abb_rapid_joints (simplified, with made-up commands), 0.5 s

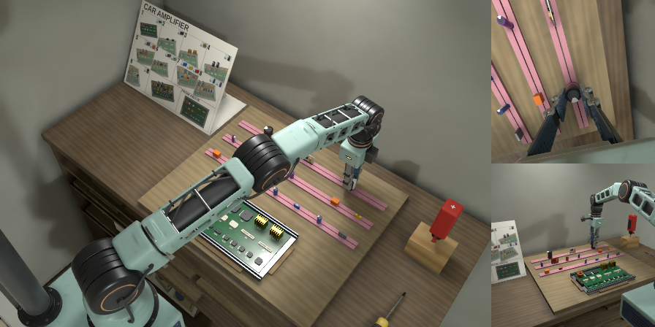R joints 17 70 13 39 -13 67 -98, 726 -154 65, 8 0 -100, 100 -1 8, 28. Torso joints 381. Base. Camera -132 -469 1170, 49 41 -77, 63 -77 0
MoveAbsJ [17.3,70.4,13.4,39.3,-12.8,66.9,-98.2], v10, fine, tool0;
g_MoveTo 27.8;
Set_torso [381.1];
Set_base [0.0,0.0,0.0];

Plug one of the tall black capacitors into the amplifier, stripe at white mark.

MoveAbsJ [16.4,60.1,10.6,54.7,-9.6,61.5,-79.2], v150, fine, tool0;
g_MoveTo 17.8;
Set_base [0.1,0.0,0.0];
